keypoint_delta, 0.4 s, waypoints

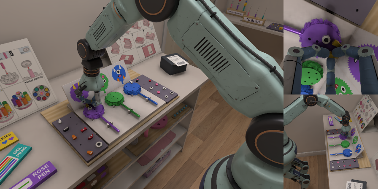R -190 547 621, -10 99 -2, -64 -5 76, 8, tips 0 -11 132, 11 6 132, -11 6 132. Base. Camera 606, 3 62 78, 100 -4 0

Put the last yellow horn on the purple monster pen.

R500505501495500506505501493t500503497i493497495m507497495 B500500500
